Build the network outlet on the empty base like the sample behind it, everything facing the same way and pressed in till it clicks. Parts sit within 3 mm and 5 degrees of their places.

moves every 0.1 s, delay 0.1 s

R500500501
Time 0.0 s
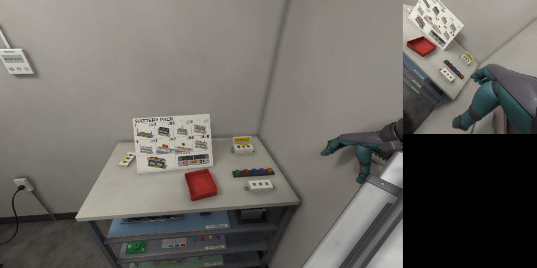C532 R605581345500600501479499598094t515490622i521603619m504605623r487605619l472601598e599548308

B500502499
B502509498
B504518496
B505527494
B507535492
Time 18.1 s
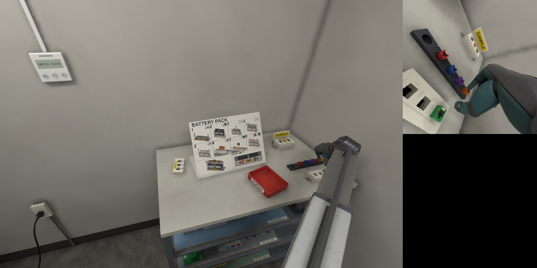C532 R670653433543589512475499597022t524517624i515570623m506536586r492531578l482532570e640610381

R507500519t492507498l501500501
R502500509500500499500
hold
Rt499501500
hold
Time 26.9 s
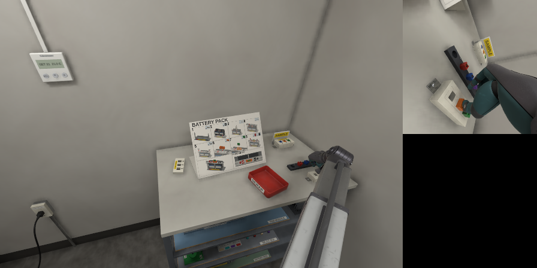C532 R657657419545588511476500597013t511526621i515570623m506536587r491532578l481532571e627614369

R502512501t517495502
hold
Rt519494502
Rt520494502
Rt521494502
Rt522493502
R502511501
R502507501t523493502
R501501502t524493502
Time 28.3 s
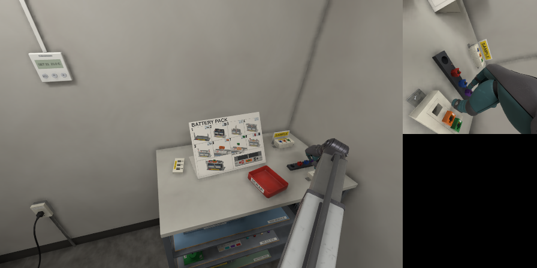C532 R654653428545589511475500597021t534518623i515570623m506536587r491532578l481532571e626610375

R494500518t482506499
R497500508t482505499
R499500502t489503499
hold
Rt498500500
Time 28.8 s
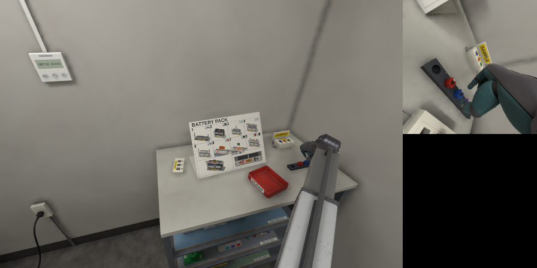C532 R651653434544589511475500597014t516525622i515570623m506536587r491532578l481532571e624610383

hold
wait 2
R500504502
R501508503
R502512504
R503514504t500502500i500501500
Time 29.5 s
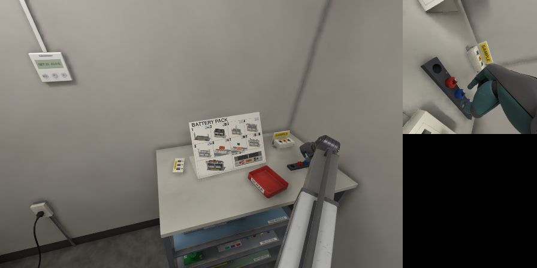C532 R652656435544589511475500597014t515525622i515570623m506536587r491532578l481532571e624611383

R501512502t500505500i500497500
R500508501t500505500
R499504501t500505500
Rt500505500i500497500
Rt500505500i500497500
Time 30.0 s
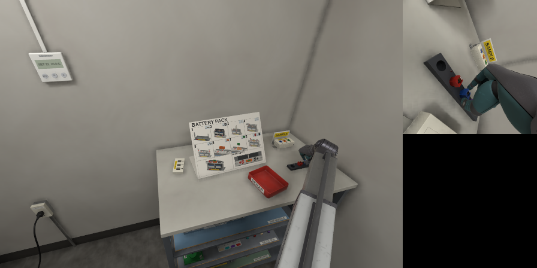C532 R653660436544589511475500597008t515530622i515568623m506536587r491532578l481532571e625616384

Rt500505500i500497500
Rt500505500i501496500
Rt500503499
Rt501510496i502489498m500499497r500499497l501500498
Rt502517492i503482495m500498496r500499496l502499496
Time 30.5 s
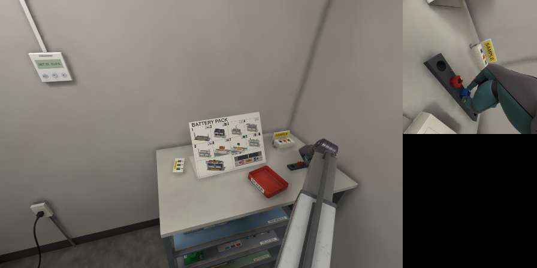C532 R653660436544589511475500597003t515534623i516565623m506536587r491532578l481532571e625616384

Rt502519492i502480495m500498496
Rt502519492i502480494m500498496r500499496l502500496
Rm500498496r500499496l502500496
R500495500m500499496r500499496
R499489500m501499496r500499496l501499496
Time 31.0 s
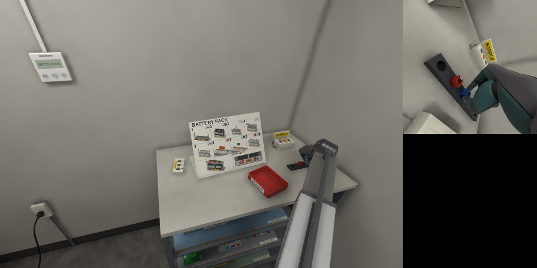C532 R653660436544589511475500597000t515535622i515564622m506533580r491530573l483531564e625616384

R499480497m501499496r500499496l501499496
R499474492m500499496r500499496
R498478481m500499496r500499496l501500497
R497485469501500500500m500499496r500500496
R497493462502500501500m500499496r500500496l500501498
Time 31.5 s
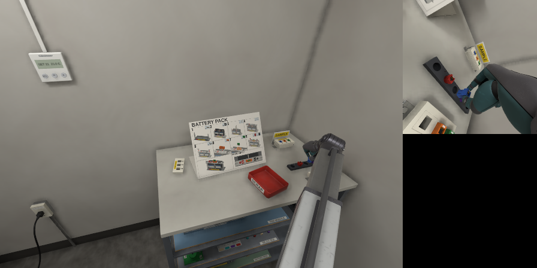C532 R652649429544589512475499597000t515535622i516564622m507532575r492529568l483530559e625607380

R498499460502500501500
R498503465m500500497r500500496
R498506472501500500500
R498509486
R499510496
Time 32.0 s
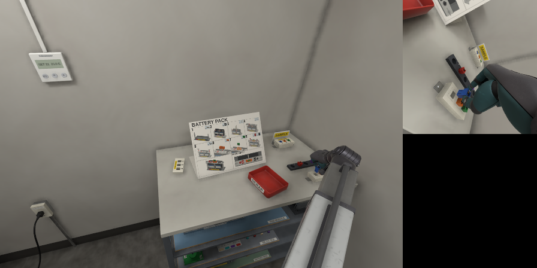C532 R651650411543589515475496597000t515535622i516563622m507532570r492529565l483531557e622608360

hold
hold
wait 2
R499501501
hold
hold
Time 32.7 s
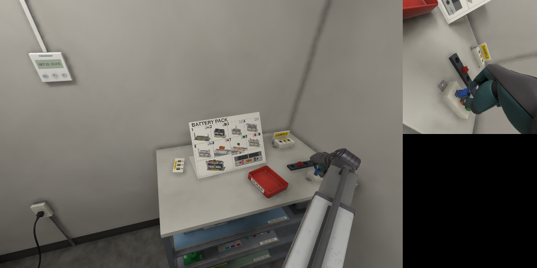C532 R651652410543589515475496597000t515535622i516563622m507532570r492529564l483531557e622610359

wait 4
R500501501
R500502502
R499503502
R499503501
R499502501
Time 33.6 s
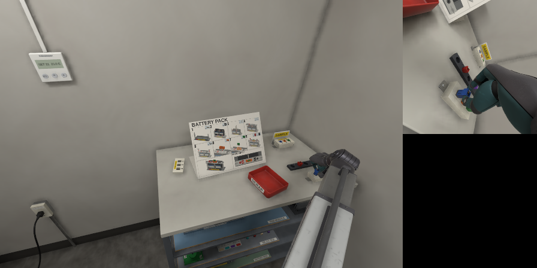C532 R651654410543589515475496597000t515535622i516564622m507532570r492529564l483531557e622611359

R499502501
R499502501
R500502500
R500503500
R499504501
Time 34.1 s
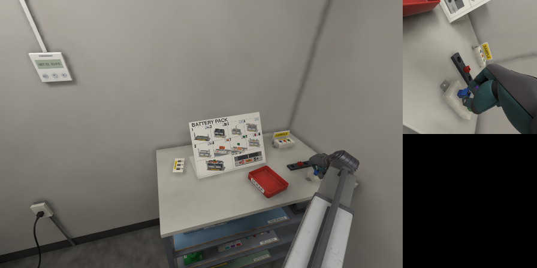C532 R651655410543589515475496597000t515535622i515564622m507532570r492529564l483531557e622612359

R499504501
R499505501
R499505501
R499504501
R500503501
